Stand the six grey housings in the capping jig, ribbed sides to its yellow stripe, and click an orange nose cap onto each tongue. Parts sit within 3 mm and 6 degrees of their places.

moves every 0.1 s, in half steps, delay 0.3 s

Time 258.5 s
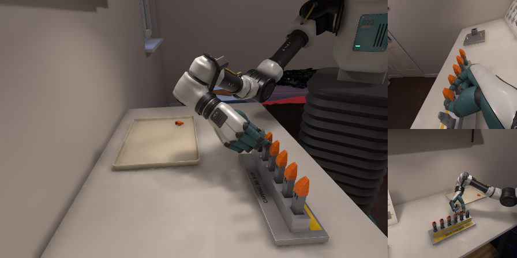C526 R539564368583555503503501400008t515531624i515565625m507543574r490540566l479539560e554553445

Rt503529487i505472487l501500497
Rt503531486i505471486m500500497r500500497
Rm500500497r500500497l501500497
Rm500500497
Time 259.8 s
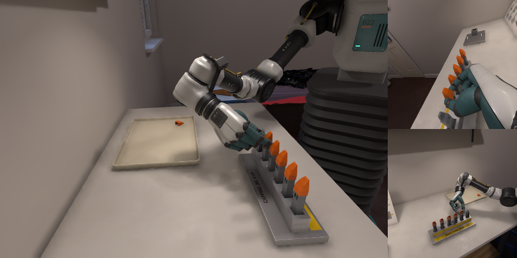C526 R539564368584554503503501400005t516533624i517562625m507544565r490541557l479540552e554553445

Rm500501499r500502499l500501499
R504500502
R504496502
R504488502
R504480502
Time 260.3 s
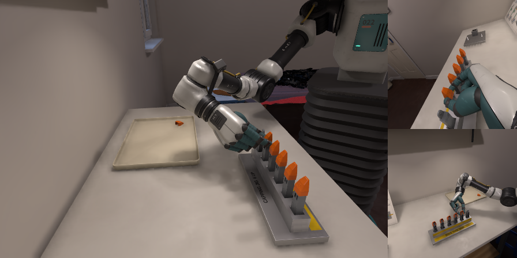C526 R539565368585553502503499400005t517533624i517562625m507545563r490542556l478541551e554553446

R504476500
R504480500
hold
hold
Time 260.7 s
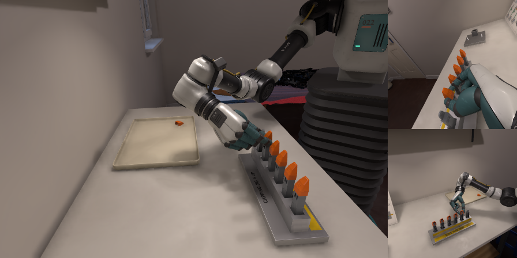C526 R539564369585553503503500400006t516533624i517562625m507545563r490543556l478542551e554553446

hold
R502504502
R502512502
R502514500
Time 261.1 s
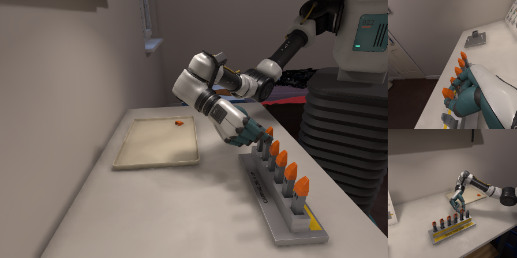C526 R539561368585553503503500400006t516533624i517562625m507545562r490543556l478542551e554553446

R504510500
hold
hold
hold
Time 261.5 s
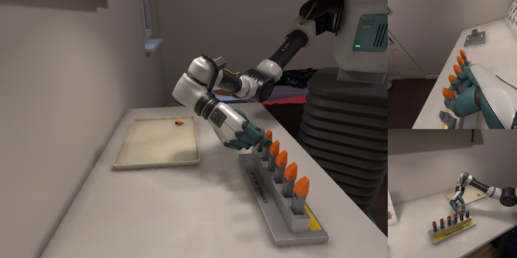C526 R539564368585553503503500400006t516533624i517562625m507545562r490543556l478542551e554553446

Rt502516495i501484495
Rt501500500i500499500
Rt500498500i500502500
Rt500497500i501503500
hold
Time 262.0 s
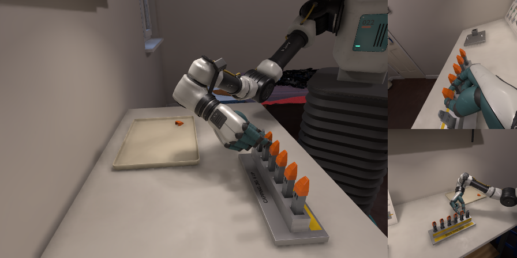C526 R539564369585553503503500400006t516533624i516562625m507545562r490543556l478542551e554553446

hold
Rt500498500i500499500m500499503r500498502l500499502
Rt500498500i499500500m500498507r500497504l500499503
Rm500498507r500498507l501497504
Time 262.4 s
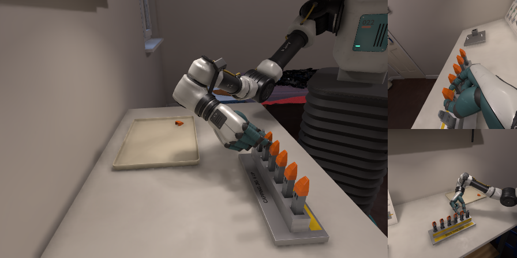C526 R539564369585553503503500400011t515529624i517566625m507545562r490543556l478542551e554553446

Ri499501500m500499507l501499505
Ri499501500r500500503
Rt500496500i499504500r500500502l500500503
R502492500m499501502r500500502
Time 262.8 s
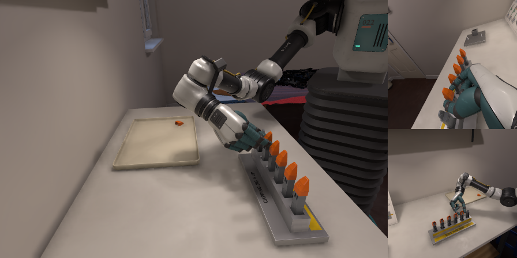C526 R539564369585553503503500400011t515528624i516566625m507543569r490540561l478539555e554553446

R500484500r500500502l500500502
R496472500r500500502
R494464502
R488452504t500499501
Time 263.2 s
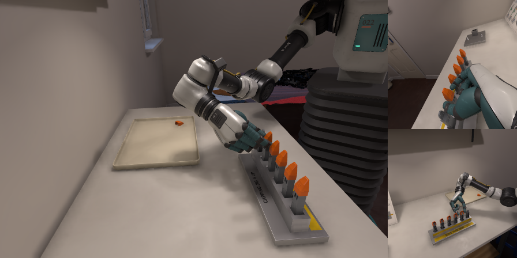C526 R539564368585553503503500400017t515524624i515569625m506543573r490540565l478539558e554553446

R480446511496500504500
R461458531484500515500
R442480552475502527500
R424508572469502537500
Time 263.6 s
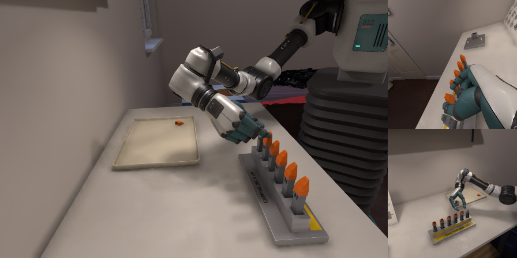C526 R537556369584553502503500400018t515523624i515570625m506544574r490540566l478539559e552551445

R417526587467502543500
R413540595472504549500
R415542599476504551500
R419540601482500553500
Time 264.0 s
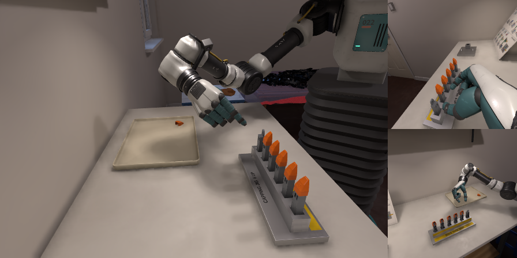C526 R523555380572569491504483402019t515523625i515570625m506544574r490540566l478539559e546548455

R423538607488496554500
R428536612496488554500
R436532618502482554500
R444530622506470554500
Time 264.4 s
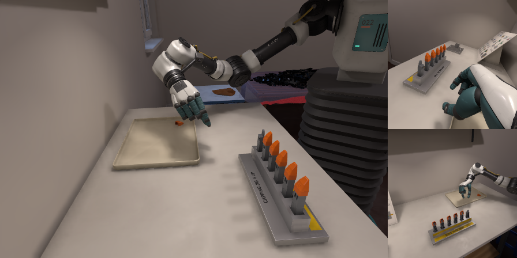C526 R504565400543587477512469406019t515523625i515570625m506544574r490540566l478539559e541547477

R454526624510462552500
R468520613513458542500
R479514601513458534500
R488508576511464524500
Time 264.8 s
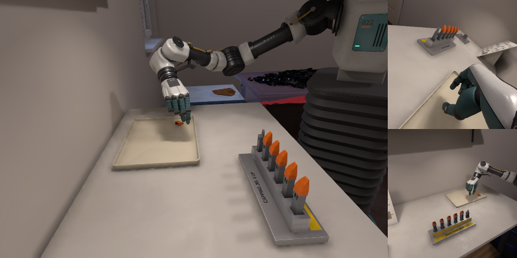C526 R490572421514597480533477408019t515523625i515570625m506544574r490540566l478539559e539540495

R496502554509474516500
R499500532504482508500
R501498518502490504500
R502496506502496502500
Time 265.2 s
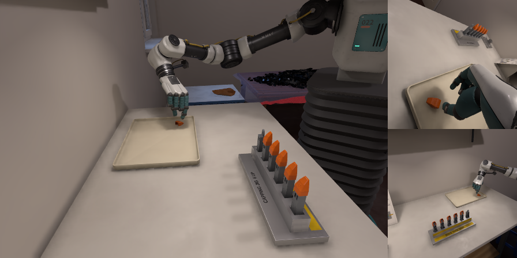C526 R483576443492599489563496422019t515523625i515570625m506544574r490540566l478539559e538534503

hold
R504496500
hold
hold
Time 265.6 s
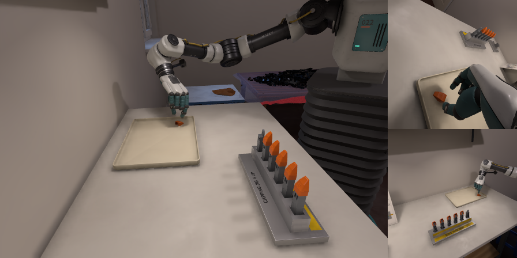C526 R483577446490599491568500426019t515523625i515570625m506544574r490540566l478539559e538532504

R504502500
R504510500
R504522500500502500500
R502528500
R504526500
R504520500
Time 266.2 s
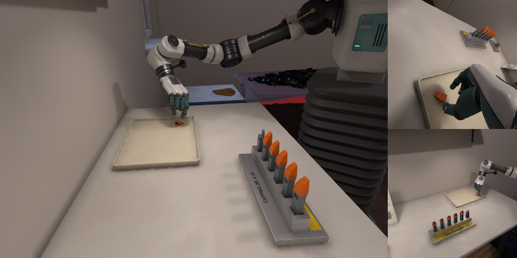C526 R483578446490599491568500426019t515523625i515570625m506544574r490540566l478539559e538533504

R504514500
R504508500
hold
hold
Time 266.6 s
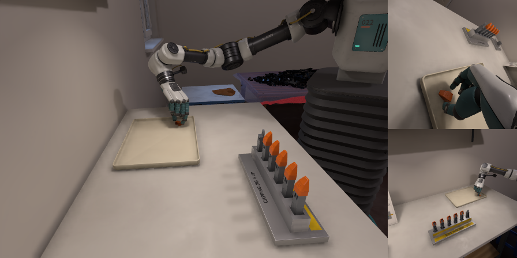C526 R483584446490599491567500426019t515523625i515570625m506544574r490540566l478539559e539536502

Rt500506500i500496500
hold
Rt500507499i500495500
Rt500507499i500495500
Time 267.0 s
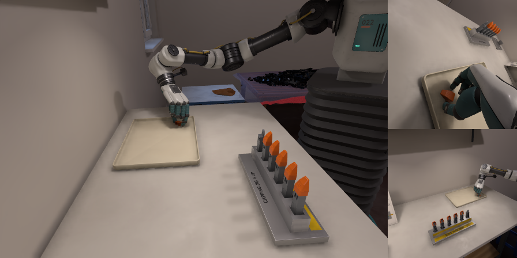C526 R483585446490599491567500426019t515523625i515570625m506544574r490540566l478539559e539537502

Ri500495500
Ri500495500
Rt501504499i501494498
Rt502517494i503482493m500500498r500500497l501500498
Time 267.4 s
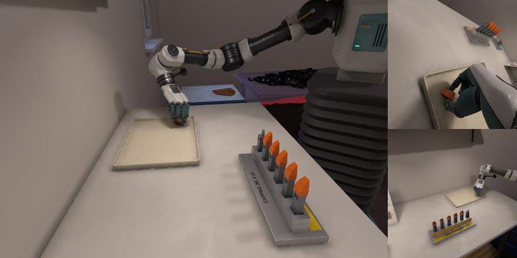C526 R483585446490599491567500426009t515530624i515565626m506544574r490540566l478539559e539537502

Rt503528488i505472487m500500497
Rt504531486i506470486r500500497l501500497
R502494500t504531486i505470486m500500497r500500497
R504488502m500500497r500500497l501500498
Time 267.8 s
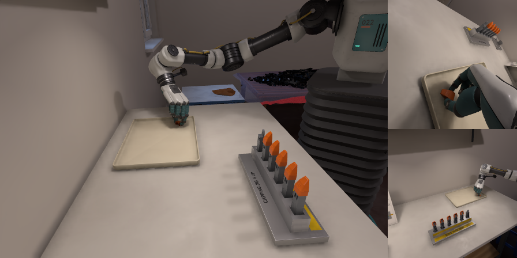C526 R483585446490599491567500426006t515532624i516562625m506544573r490540565l479539558e539537502

R504478500m500500497r500500497l500500498
R504466502m500500497r500500497l500500498
R506452496498506498500
R509440484496514494500t504529487m500500497r500501497l500501498
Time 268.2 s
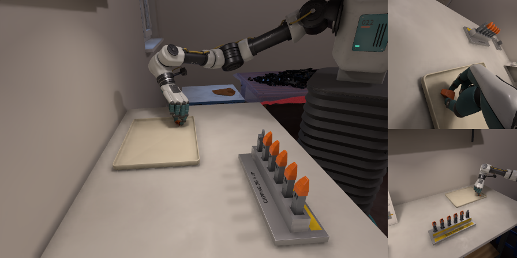C526 R483584446490599491567500426005t515533623i516562625m506544569r490540561l479539555e539537502

R521442459493526480500
R532452429489540464500m500500497l500501498
R543466403486548448500
R552474386486548438500m500501498r499501499l500501499
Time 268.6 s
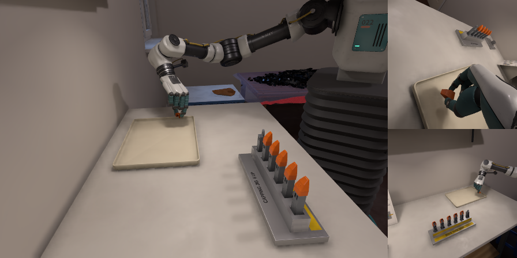C526 R484575444493599490562496421005t515533623i516562625m506544566r490541558l479540553e538532505

R562476382488538432500
R570474382490524430500
R578470385494510432500r500502499
R587470389500498434500
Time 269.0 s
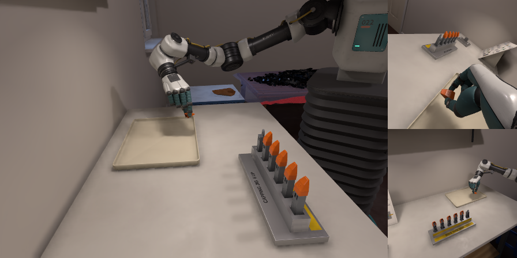C526 R494568423525594479528472408005t515533623i516562625m506545563r490542556l478541551e538536500

R595470395510488434500
R601474405520482431500
R599482415530484431500
R590492429538488433500
